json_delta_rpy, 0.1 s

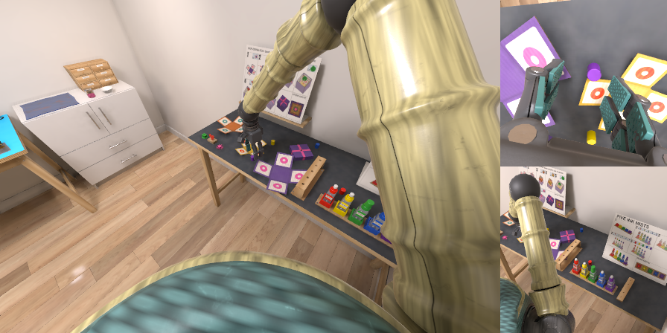R 749 124 69, 9 -10 -99, 74 67 0, 61. Camera 129 16 623, 67 14 -73, 21 -98 0

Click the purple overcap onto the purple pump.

{"arm": {"position": {"x": 2.5, "y": 4.4, "z": -4.2}}}
